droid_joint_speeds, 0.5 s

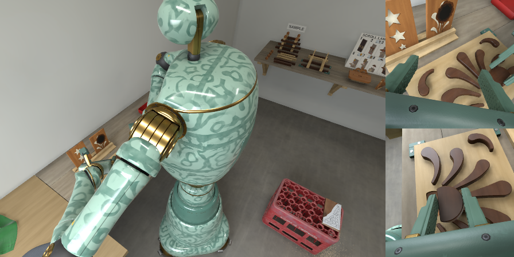R joints 73 20 -126 108 5 -28 -104, 311 62 870, 15 73 -67, 98 -18 2, 36. L joints 24 67 -62 120 -134 19 -7, 382 177 930, 47 -67 -58, -82 -58 0, 90. Torso joints 413. Base. Camera -159 528 1667, 25 -66 -71, -93 -38 3

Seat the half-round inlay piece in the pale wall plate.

[-0.14, -0.12, 0.01, -0.07, -0.02, -0.08, 0.03, 0.77, 0.00, 0.00, 0.00, 0.00, -0.01, 0.00, 0.00, 0.18, 0.000, 0.000, 0.000, 0.000]
